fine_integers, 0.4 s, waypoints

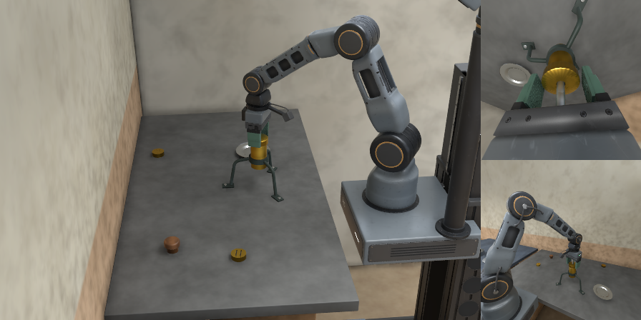R 413 -234 170, 1 0 -100, 39 92 0, 66. Base. Camera 558 1493 1069, -4 -87 -49, -100 7 -3
41303,-23376,16997,6283,30686,14,6617,0,0,0

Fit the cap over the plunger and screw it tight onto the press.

41083,-23424,16986,-121,31327,42,6617,6,0,5
